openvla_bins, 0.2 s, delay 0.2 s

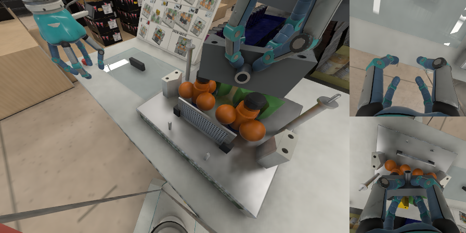R 104 -83 160, 0 60 80, -32 -76 57, 23, tips 0 -18 121, 18 0 123, 0 18 122, -18 0 122. L -250 -140 335, 1 58 81, 94 -29 19, 54, tips 0 33 123, 33 0 123, 0 -34 123, -33 0 123. Base. Head 15 54. Camera 1101, 0 -59 -81

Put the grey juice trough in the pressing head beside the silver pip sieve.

110 150 135 128 137 142 16 128 128 129 128 128 128 128 128 129 128 128 129 128 128 128 128 128 128 109 128 128 128 128 128 128 128 128 128 128 128 128 128 128 128 128 128
